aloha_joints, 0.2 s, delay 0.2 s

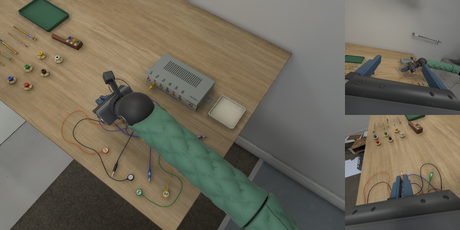R joints 74 51 -78 102 -98 39 -3, 884 -151 53, 48 62 -62, 79 -61 0, 6. L joints 43 40 -18 130 -118 54 15, 717 145 344, 67 -74 -8, -74 -67 5, 110. Torso joints 596. Camera 482 -369 734, 47 0 -88, 3 -100 1
[0.743, 0.705, -0.313, 2.271, -2.056, 0.939, 0.255, 1.00, 1.284, 0.887, -1.367, 1.781, -1.713, 0.685, -0.059, 0.06, 0.596]

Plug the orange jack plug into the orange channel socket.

[0.741, 0.705, -0.314, 2.270, -2.057, 0.938, 0.254, 1.00, 1.272, 0.932, -1.363, 1.874, -2.129, 0.748, 0.484, 0.00, 0.597]
